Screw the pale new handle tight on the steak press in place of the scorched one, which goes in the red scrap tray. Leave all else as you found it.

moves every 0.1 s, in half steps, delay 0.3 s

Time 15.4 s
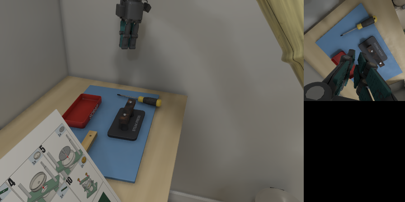C532 R483571463489599496537501407022e539490358

R537592515505554527500
R514604504508522522500
R504598499507506518500
R503582497508500515500
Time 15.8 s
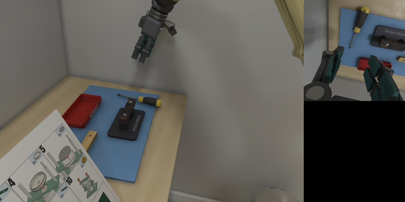C532 R495583469467594510469499405056e543486355

R500560497506498510500
R500542497504498507500
R500522497
R500510497501500502500
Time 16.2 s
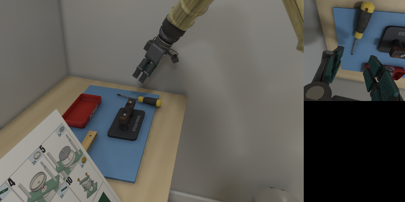C532 R497603470456588517464500407056e550486363

hold
hold
hold
hold
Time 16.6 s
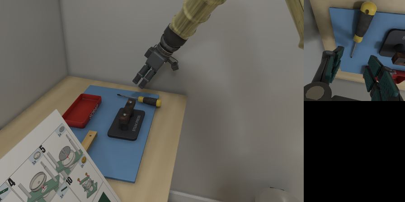C532 R497608469454587518464500407056e554486368

hold
R522534492
R543566486e536504541
R545574487498498501500e539508548
R535564488e534510545
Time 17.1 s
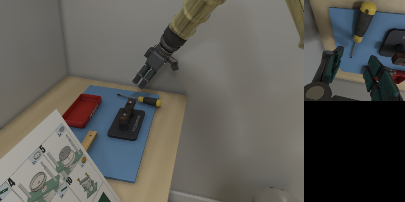C532 R497609469454587518465500406056e554486368

R521548490e525510534
R513532494e515508524
R506520495e508506515
R503510497e504502507
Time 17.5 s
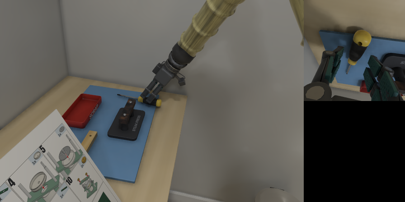C532 R506624467453587517465499406056e561487377

R502504499e500502503
R500500500
hold
hold
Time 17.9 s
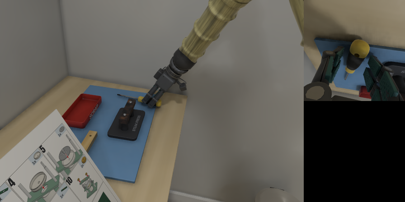C532 R507628466453587517465499406056e564489381

R500498497500500500469
hold
hold
R500500500
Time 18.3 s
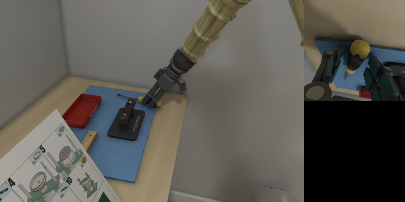C532 R507628466453587517465499406056e564489381

hold
Re485502492
Re467504484
Re460506479
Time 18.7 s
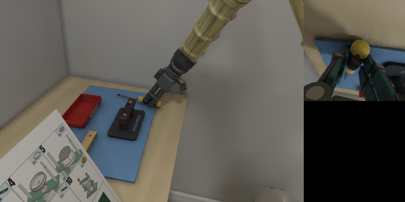C532 R507628466453587517465499406033e564489381

R500490500e462504475
R500456500e474488459
R500418500e487472442
R500398497e492468436
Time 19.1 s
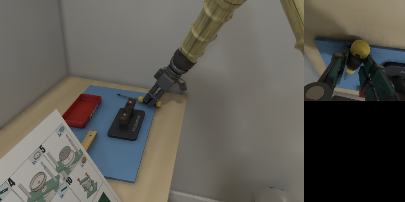C532 R507628466453587517465499406032e558490378

R496398501502494499500e491474441
R480406507499474490500
R464414513497450481500
R449432515498426470500
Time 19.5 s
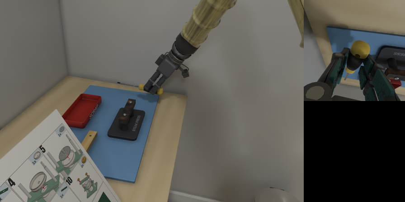C532 R507610466453587517466500406032e554485367

R439448516501408465500
R435462517508402464500e449554536
R437466516515402466500e447550522
R440464513522402470500e451540505
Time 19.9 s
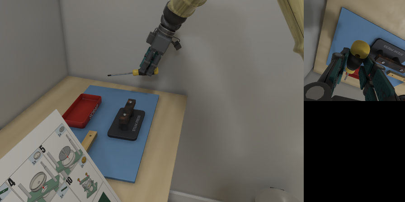C532 R499593468466594498509501400032e548487364

R440462510529404475500e460526490
R441464512533404480500e472508477
R444466512535404485500e485492468
R450470512540406491500
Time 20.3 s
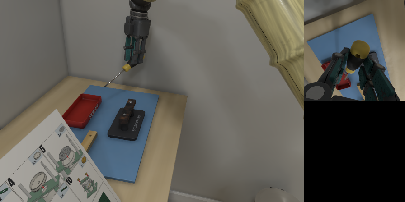C532 R485586472496600496574500433032e538497369

R454474511546412497500
R466488506549434505500
R477504501550456509500
R487520501552474513500
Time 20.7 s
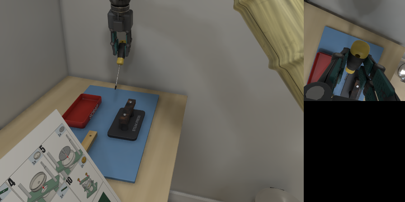C532 R473579475500597523600500499032e534497362

R493528498551488516500
R500534497551496516500
R503534497551500516500
R506536498550502518500
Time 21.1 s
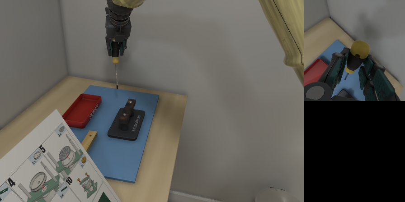C532 R468581476483581555596500529032e536489350

R506536498546502516500
R506534498528502510500e442552463
R504530499e472528492
R507530502e487516506
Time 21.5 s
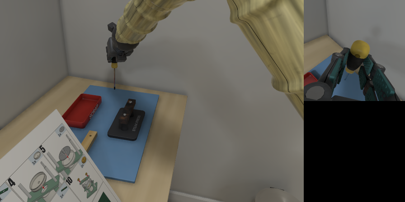C532 R468588475474553580595500531032e523495334

R503528500500502500500e491514508
R500524497
R502516499496502498500
R502514499478500493500
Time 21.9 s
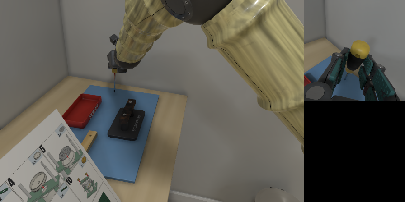C532 R469595476473546584595500531032e515503330

R498512501461500489500
R501512502453500488500
R501510502453498488500
R501510502453498485500e561472585
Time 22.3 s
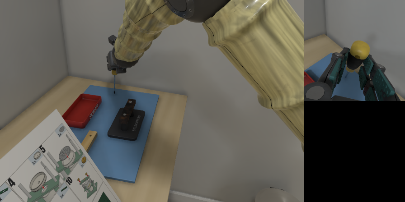C532 R468596475475554581595499530033e516503332

R501510504453500485500e551486586
R501510504454500487500e540500585
R500510503454500487500e530514586
R501512504451500487500e524526588
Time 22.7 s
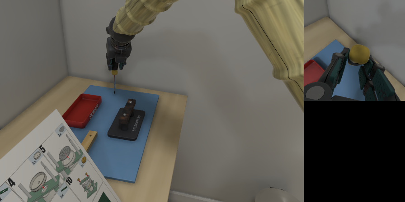C532 R468595475482579559595499530032e528495346

R501512507451500487500
R501512507453500485500
R501514504456500486500
R501514504471500491500
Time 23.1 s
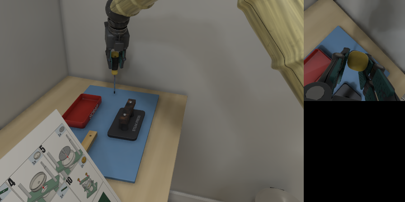C532 R468593476490595531595500530032e534496362

hold
R502518499494502500504
hold
hold
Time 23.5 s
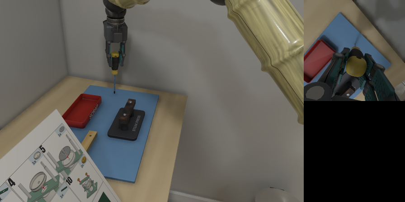C532 R468593477498600508595500531032e536504377

hold
hold
R501500502499500498490
R501476502497504500500
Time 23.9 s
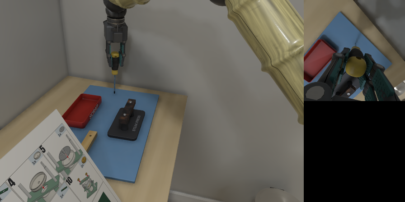C532 R468593476497600507595500530031e536505377

R495434507494528500500
R491396505493556498500
R493390495493574498500
R504404480492582499500
R522438449493582501500
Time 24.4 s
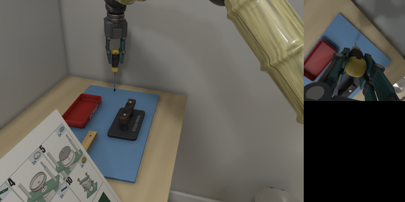C532 R468587477498600505598501522031e536505378

R535472422497578500500
R542492405499572498500
R545500405500570497500e488452383
R547506408499568498500e484464384
